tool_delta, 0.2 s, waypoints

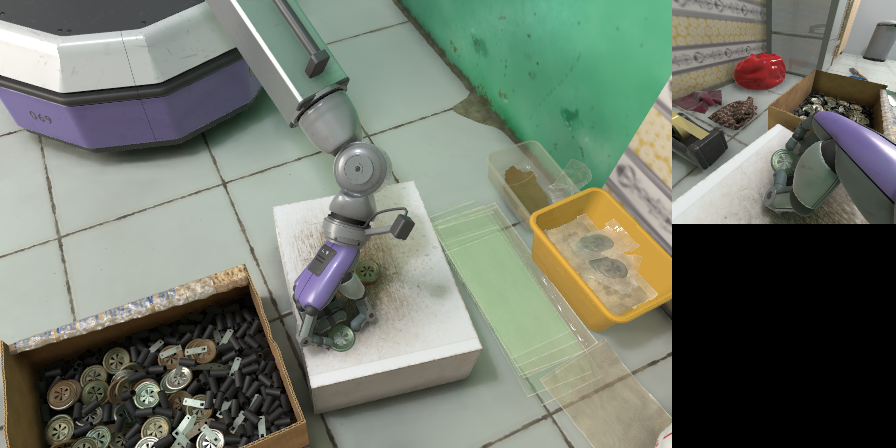R 9 705 305, 30 84 -45, -83 -1 -56, 14, tips 17 24 104, 17 70 105, 7 36 86, -8 32 78, -18 32 70. Camera 816, 0 82 58, 100 0 0

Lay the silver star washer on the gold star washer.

R500500501500500500486t500504499i500497499m500498497r500499496l501499497
